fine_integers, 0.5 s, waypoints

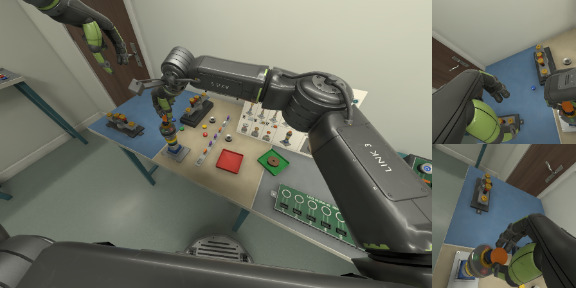R 487 232 209, -4 7 -100, 65 76 2, 23, tips 15 25 124, 24 63 125, 6 63 125, -10 42 56, -22 42 51. L 482 320 382, 0 0 -100, -100 1 0, 44, tips 16 -17 124, 23 -76 125, 6 -76 125, -10 -40 66, -21 -39 60. Base. Head 6 50. Camera 99 11 545, 63 6 -77, 10 -99 0
48673,23191,20876,-10735,-28860,-745,2263,1490,2523,12425,2398,6258,12523,579,6314,12506,-1034,4212,5590,-2191,4188,5067,48227,32047,38243,22154,-22268,1,4388,1560,-1733,12426,2339,-7603,12524,603,-7638,12530,-981,-3988,6598,-2141,-3873,5983,0,0,0,1008,8803

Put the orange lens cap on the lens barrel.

48026,23823,19981,-10620,-28621,-839,767,1655,4072,12000,2262,5492,12301,561,5542,12209,-1057,4233,5579,-2115,4108,5105,48225,32038,38245,22161,-22276,-24,4389,1548,-1746,12427,2336,-7609,12522,642,-7683,12534,-990,-4014,6545,-2118,-3868,5987,-4,0,-2,1004,8802
